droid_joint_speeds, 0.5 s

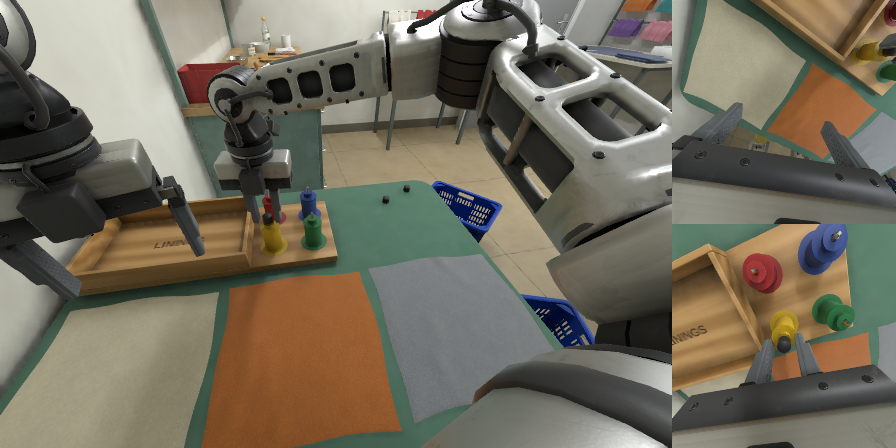R joints 108 22 -112 83 -71 78 80, 497 -95 103, 0 0 -100, -41 -91 0, 30. L joints 150 13 -136 109 -34 61 -125, 370 70 195, 0 0 -100, 0 -100 0, 110. Torso joints 330. Base. Head -28 42. Camera 114 -39 410, 66 -35 -67, -47 -88 0

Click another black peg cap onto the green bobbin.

[0.09, 0.04, 0.05, -0.02, 0.06, 0.11, -0.05, 0.73, 0.00, 0.00, 0.00, 0.00, 0.00, 0.00, 0.00, 0.00, 0.000, 0.000, 0.000, 0.000, 0.00, 0.00]
